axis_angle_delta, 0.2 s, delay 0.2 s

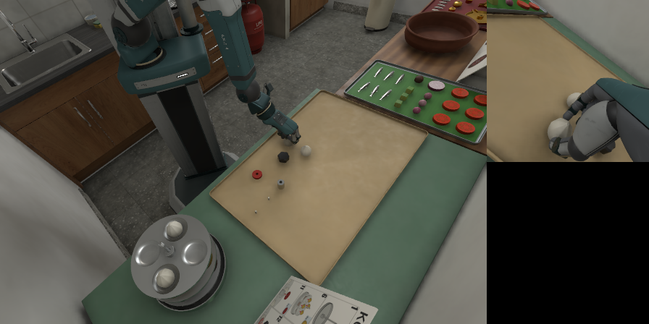R 361 404 29, -11 14 -98, 80 61 0, 19, tips 15 23 124, 15 70 125, 6 43 74. Camera 931 201 705, -61 3 -79, 23 96 -14

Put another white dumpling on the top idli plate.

position: 0.0 0.0 0.9; rotation: -0.55 -0.60 -0.59 0.1; gripper: 0.2; thumb: 0.1 0.8 -0.1; index: 0.1 -0.8 -0.1; middle: 0.0 0.0 -0.5
